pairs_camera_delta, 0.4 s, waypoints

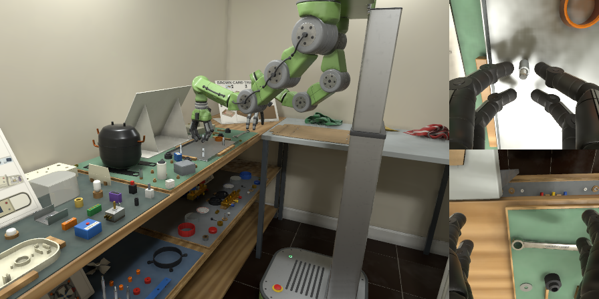R 170 -137 1712, -2 96 29, -42 26 -87, 126, tips 18 -74 147, 18 74 147, -18 74 147, -18 -74 147. L -112 -53 1494, -2 94 33, 91 15 -39, 23, tips 18 19 147, 18 -20 147, -18 -16 146, -18 17 146. Base. Camera 1248, 2 -96 -29

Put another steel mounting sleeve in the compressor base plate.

R: position x=+0 y=+0 z=+0 rotation rx=+0.0 ry=+0.0 rz=+0.0 | L: position x=+0 y=-5 z=-1 grip=+1 thumb thumb_x=+0 thumb_y=+1 thumb_z=+0 index index_x=+0 index_y=+0 index_z=+0 middle middle_x=+0 middle_y=-3 middle_z=+1 ring ring_x=+0 ring_y=+4 ring_z=+0 | base forward=+0 left=+0 turn_left=+0.0
